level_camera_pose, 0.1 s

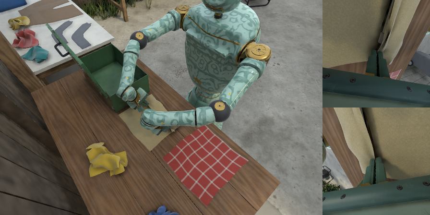R -105 835 642, 39 86 32, -68 51 -54, 2. L 20 837 485, 40 86 32, 67 -51 55, 2. Base. Camera 863, -2 81 59, 100 2 0
R474709411539586532432551446002 L505709371540586532567449555002 B500500500

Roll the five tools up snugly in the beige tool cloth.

R474709411539586532432550446000 L505709371540586531567450555000
